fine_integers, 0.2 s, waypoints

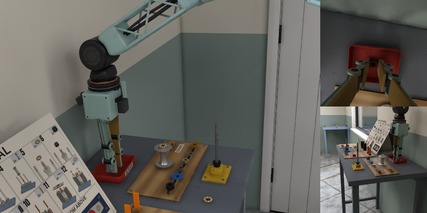R 1062 -31 32, 0 0 -100, 4 -100 0, 23. Camera 548 862 612, 34 -86 -37, -94 -35 -6
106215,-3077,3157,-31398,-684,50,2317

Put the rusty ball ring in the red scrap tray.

106187,-3042,3075,-31444,-684,32,3646
